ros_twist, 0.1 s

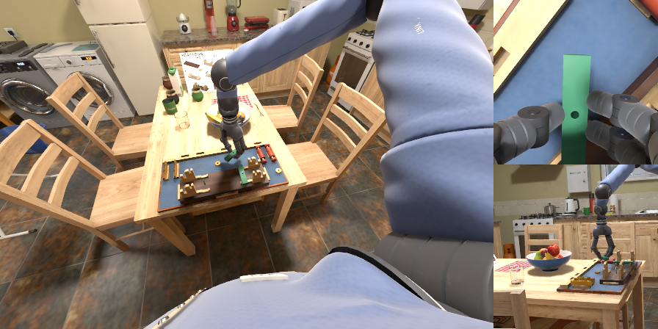R 698 -102 107, 1 -1 -100, -80 -60 0, 19, tips 0 -22 176, 15 19 178, -15 20 177. Base. Camera 132 -25 671, 63 -16 -76, -25 -97 0

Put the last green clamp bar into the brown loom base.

twist: {linear: {x: -0.130, y: 0.188, z: 0.023}, angular: {x: 0.03, y: 0.03, z: 1.04}}
gripper: {position: 0.004}
thumb: {thumb_x: 0.000, thumb_y: 0.000, thumb_z: 0.000}
index: {index_x: 0.000, index_y: 0.000, index_z: 0.000}
middle: {middle_x: 0.000, middle_y: 0.000, middle_z: 0.000}
cmd_vel: {linear: {x: 0.000, y: 0.000}, angular: {z: 0.00}}
